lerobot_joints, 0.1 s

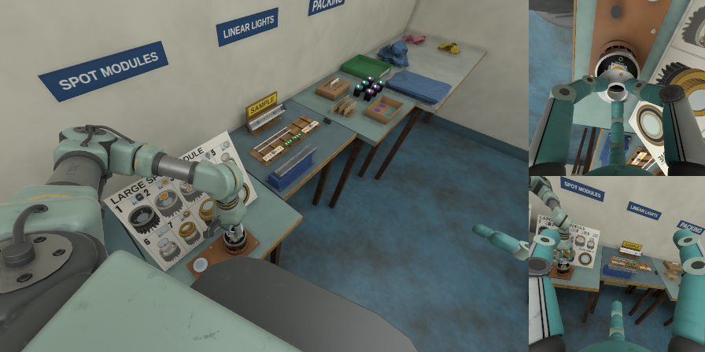R joints 16 29 32 132 -105 102 -130, 386 -219 485, 43 90 -8, 87 -44 -22, 142, tips 0 -82 147, 71 41 147, -71 41 147. L joints 61 56 -95 126 87 -92 36, 342 256 123, 0 0 -100, -42 91 0, 26, tips 0 20 146, 19 -10 146, -19 -10 146. Torso joints 486. Base. Head 25 50. Camera 95 33 757, 58 27 -77, 42 -91 0
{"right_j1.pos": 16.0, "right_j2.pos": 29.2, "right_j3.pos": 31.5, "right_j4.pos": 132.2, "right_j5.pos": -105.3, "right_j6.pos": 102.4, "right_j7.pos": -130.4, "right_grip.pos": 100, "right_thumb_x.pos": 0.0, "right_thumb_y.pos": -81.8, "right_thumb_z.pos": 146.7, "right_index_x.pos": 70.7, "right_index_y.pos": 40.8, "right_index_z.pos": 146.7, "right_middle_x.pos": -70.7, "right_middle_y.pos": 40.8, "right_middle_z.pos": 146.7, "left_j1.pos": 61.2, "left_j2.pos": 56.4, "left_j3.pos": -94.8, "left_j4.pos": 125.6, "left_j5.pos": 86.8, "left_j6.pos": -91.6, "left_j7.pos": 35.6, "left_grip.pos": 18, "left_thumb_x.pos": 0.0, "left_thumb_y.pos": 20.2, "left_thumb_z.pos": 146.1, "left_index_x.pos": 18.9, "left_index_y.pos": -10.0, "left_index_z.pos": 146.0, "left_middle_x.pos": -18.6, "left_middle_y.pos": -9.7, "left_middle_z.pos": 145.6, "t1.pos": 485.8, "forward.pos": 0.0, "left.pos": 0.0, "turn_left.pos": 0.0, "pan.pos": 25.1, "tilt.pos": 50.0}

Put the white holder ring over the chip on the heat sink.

{"right_j1.pos": 16.0, "right_j2.pos": 29.2, "right_j3.pos": 31.5, "right_j4.pos": 132.2, "right_j5.pos": -105.3, "right_j6.pos": 102.4, "right_j7.pos": -130.4, "right_grip.pos": 100, "right_thumb_x.pos": 0.0, "right_thumb_y.pos": -81.8, "right_thumb_z.pos": 146.7, "right_index_x.pos": 70.7, "right_index_y.pos": 40.8, "right_index_z.pos": 146.8, "right_middle_x.pos": -70.7, "right_middle_y.pos": 40.8, "right_middle_z.pos": 146.8, "left_j1.pos": 59.6, "left_j2.pos": 56.2, "left_j3.pos": -94.8, "left_j4.pos": 124.3, "left_j5.pos": 84.9, "left_j6.pos": -90.3, "left_j7.pos": 34.6, "left_grip.pos": 8, "left_thumb_x.pos": 0.0, "left_thumb_y.pos": 14.9, "left_thumb_z.pos": 144.0, "left_index_x.pos": 12.1, "left_index_y.pos": -6.6, "left_index_z.pos": 142.8, "left_middle_x.pos": -12.3, "left_middle_y.pos": -5.1, "left_middle_z.pos": 142.6, "t1.pos": 485.8, "forward.pos": -0.1, "left.pos": 0.0, "turn_left.pos": 0.0, "pan.pos": 25.0, "tilt.pos": 50.0}
